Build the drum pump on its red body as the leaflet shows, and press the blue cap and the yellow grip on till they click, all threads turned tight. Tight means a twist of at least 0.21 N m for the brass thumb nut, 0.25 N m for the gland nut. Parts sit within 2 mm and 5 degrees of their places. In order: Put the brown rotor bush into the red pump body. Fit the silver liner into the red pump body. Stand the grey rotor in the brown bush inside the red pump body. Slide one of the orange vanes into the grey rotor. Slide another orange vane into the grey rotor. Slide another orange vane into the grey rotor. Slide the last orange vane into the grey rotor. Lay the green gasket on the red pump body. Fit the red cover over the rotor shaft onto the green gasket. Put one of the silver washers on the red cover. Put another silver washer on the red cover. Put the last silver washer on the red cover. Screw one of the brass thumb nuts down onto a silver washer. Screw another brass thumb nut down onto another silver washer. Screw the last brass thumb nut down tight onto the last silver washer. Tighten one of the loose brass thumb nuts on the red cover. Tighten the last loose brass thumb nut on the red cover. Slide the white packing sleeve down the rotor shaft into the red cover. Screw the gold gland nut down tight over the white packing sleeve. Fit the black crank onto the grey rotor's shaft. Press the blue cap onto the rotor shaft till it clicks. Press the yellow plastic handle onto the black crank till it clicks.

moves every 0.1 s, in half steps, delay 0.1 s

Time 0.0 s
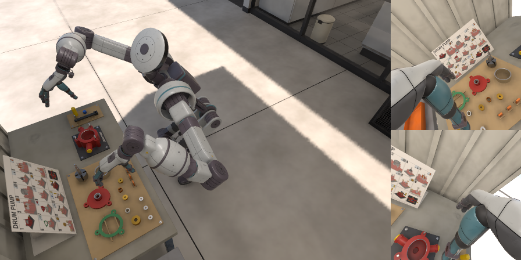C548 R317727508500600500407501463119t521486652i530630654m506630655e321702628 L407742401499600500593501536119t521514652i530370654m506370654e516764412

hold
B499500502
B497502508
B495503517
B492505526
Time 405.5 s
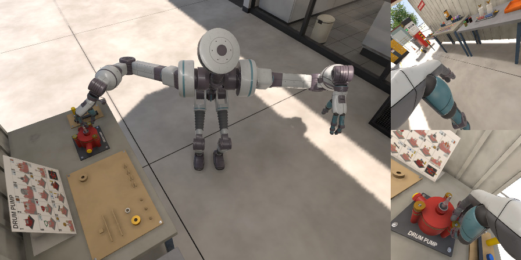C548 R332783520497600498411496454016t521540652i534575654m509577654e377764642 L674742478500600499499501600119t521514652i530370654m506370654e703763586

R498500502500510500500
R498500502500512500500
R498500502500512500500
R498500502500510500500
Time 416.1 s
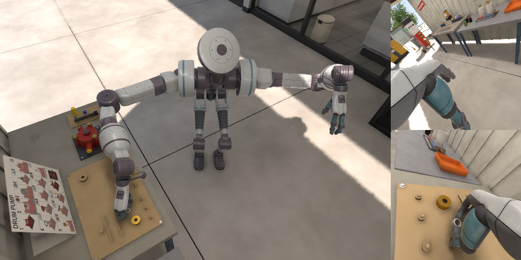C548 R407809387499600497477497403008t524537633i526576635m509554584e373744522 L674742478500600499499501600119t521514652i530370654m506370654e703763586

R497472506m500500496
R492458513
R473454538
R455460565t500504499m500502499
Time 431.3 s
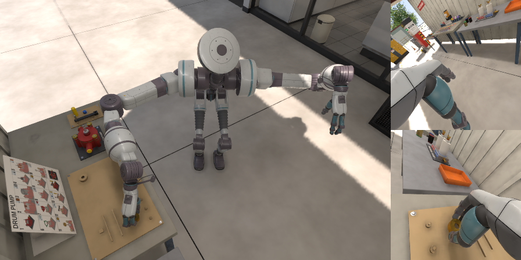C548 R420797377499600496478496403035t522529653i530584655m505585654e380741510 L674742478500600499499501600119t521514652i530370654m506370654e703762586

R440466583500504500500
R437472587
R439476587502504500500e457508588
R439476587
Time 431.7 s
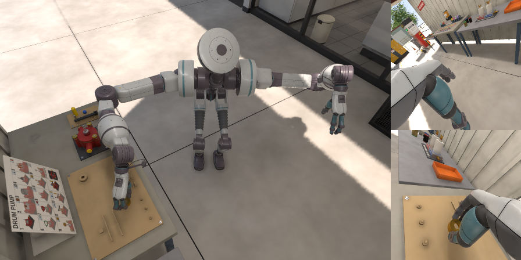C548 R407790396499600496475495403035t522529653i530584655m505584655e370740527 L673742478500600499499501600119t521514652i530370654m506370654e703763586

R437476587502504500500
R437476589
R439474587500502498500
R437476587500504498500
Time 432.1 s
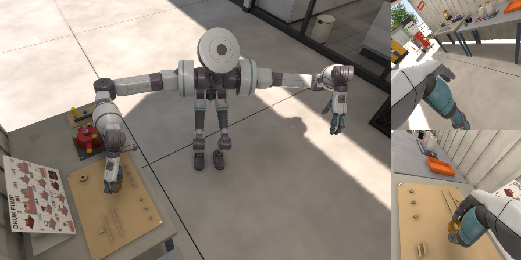C548 R394785415498600496473495404035t522529653i530584655m505584655e362742547 L674742478500600499499501600119t521514652i530370654m506370654e702762586

R437476587502504500500
R437476587502504500500
R439476587
R439476589502504500500
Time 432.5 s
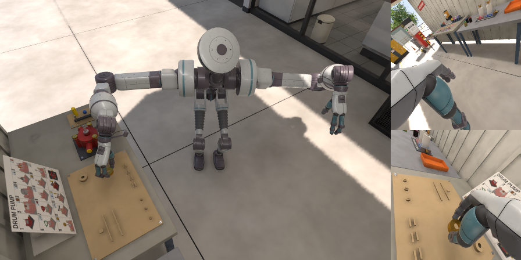C548 R380780434499600495470495405035t522529653i530584655m505584655e358745568 L674742478500600499499501600119t521514652i530370654m506370654e702762586

R439474587
R439476587502504498500e501520581
R437474587e505518582
R437476587502504500500e507520578
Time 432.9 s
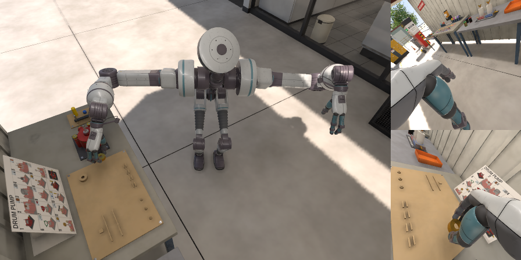C548 R367775453499600496467496406035t522529653i530584655m505584655e358750587 L674742478500600499499501600119t521514652i530370654m506370654e702762586

R439476585e510522573
R439476585502502500500e513524569
R439474587500504500500e515518567
R439476587
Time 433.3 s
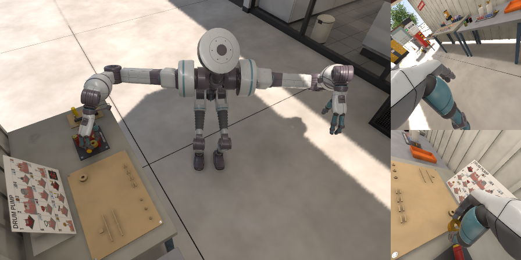C548 R354769472499600496465496406035t522529653i530584655m505584655e361755604 L674742478500600499499501600119t521514652i530370654m506370654e703763586

R439478587502504498500
R439478585
R440482581502504500500
R445488576e518514548
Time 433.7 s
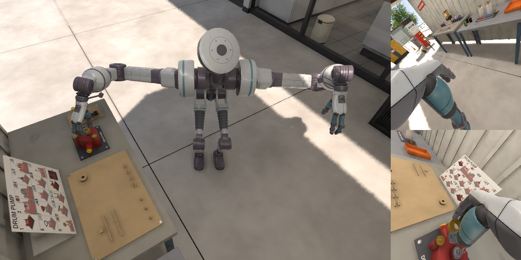C548 R341765491499600496463496407035t522529653i530584655m505584655e365760617 L674742478500600499499501600119t521514652i530370654m506370654e703763586

R460494558500502500500
R473498538
R487500516
hold
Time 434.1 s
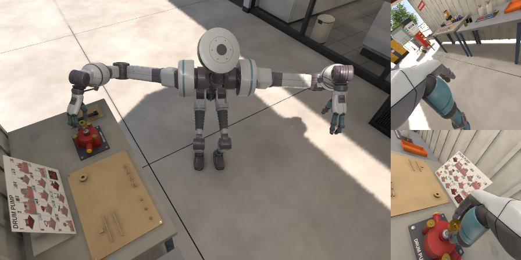C548 R333763503499600496462496408035t522529653i529584655m505584655e368763625 L674742479500600499499501600119t521514652i530370654m506370654e703762586

R500500500
hold
hold
hold
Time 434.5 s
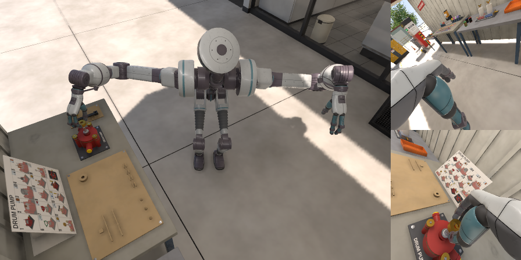C548 R333764503499600496462496408035t522529653i529584655m505584655e368763626 L674742478500600499499501600119t521514652i530370654m506370654e703762586

R500500498
R500500498500500502500
R502502498499500504500
R502506500
R500510500
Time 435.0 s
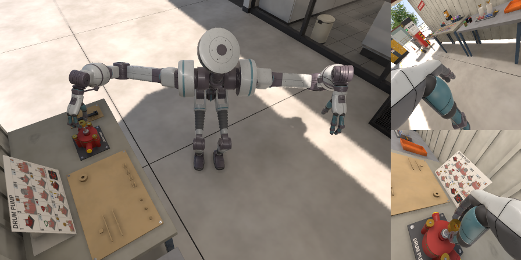C548 R333764503498600496462495408035t522529653i529584655m505584655e368763626 L674742478500600499499501600119t521514652i530370654m506370654e703762586

R500510500t500514497i500489497m501494498
R500510500
R500510500
R500512500
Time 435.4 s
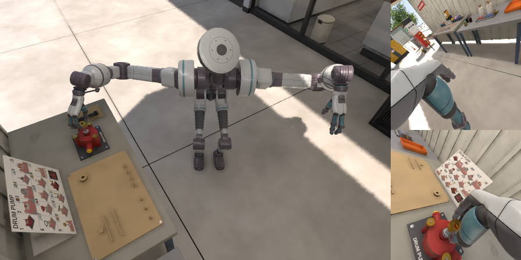C548 R333766503497600496462495408035t521529653i530583655m506584655e369764627 L674742478500600499499501600119t521514652i530370654m506370654e703762586

R500512500
R500510500
R500510500
R500510500
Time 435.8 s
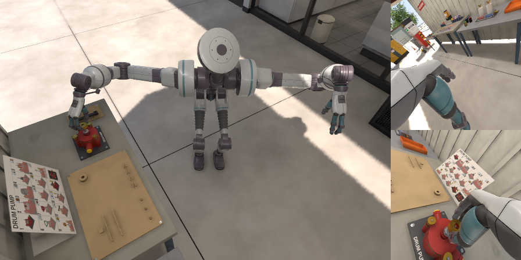C548 R333769503497600496462495408035t521528653i530583655m506584655e369765628 L674742478500600499499501600119t521514652i530370654m506370654e703762586

R500510500
R500510500
R500510500
R500510500
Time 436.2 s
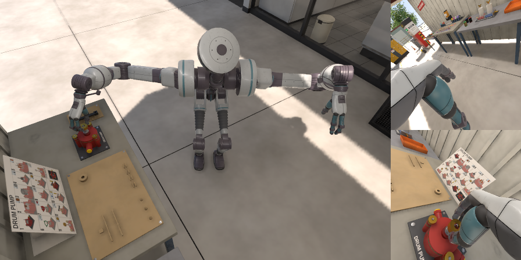C548 R333771503497600496462495408035t521528653i530583655m506584655e370765628 L674742478500600499499501600119t521514652i530370654m506370654e703762586

R500510500
R500510500
R500512500
R500512500
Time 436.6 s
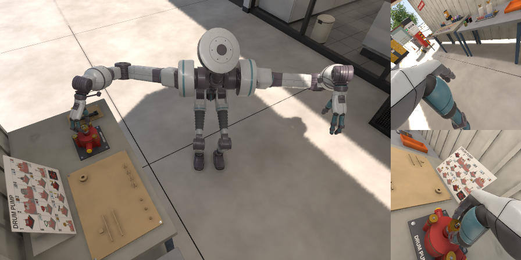C548 R333774503497600496462495408035t521528653i530583655m506584655e370766629 L674742478500600499499501600119t521514652i530370654m506370654e703762586

R500510500
R502510500t502515497e503494509
R502510500e503494509
R500508500e502502502
